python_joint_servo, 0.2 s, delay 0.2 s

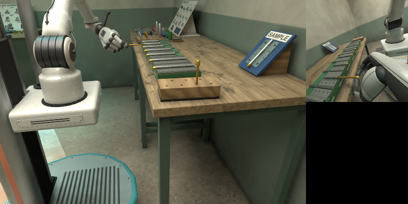R joints -83 44 79 -92 130 159, 346 489 856, 82 -6 -57, -7 -100 0, 0, tips 24 51 153, 26 79 156, 9 64 89, -15 61 79, -31 60 72. Torso joints 361. Base. Camera 286 -826 1118, 13 89 -43, 99 -16 -2
arm.servo_j([-1.456, 0.766, 1.377, -1.602, 2.272, 2.768])
arm.gripper.move(0.000)
arm.move_thumb(0.024, 0.051, 0.153)
arm.move_index(0.026, 0.079, 0.156)
arm.move_middle(0.009, 0.064, 0.089)
arm.move_ring(-0.015, 0.061, 0.079)
arm.move_little(-0.031, 0.060, 0.072)
torso.move(0.361)
base.move(0.000, 0.000, 0.000)

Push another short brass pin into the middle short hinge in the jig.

arm.servo_j([-1.412, 0.776, 1.358, -1.610, 2.238, 2.758])
arm.move_thumb(0.027, 0.063, 0.148)
arm.move_index(0.028, 0.067, 0.150)
arm.move_middle(0.009, 0.064, 0.088)
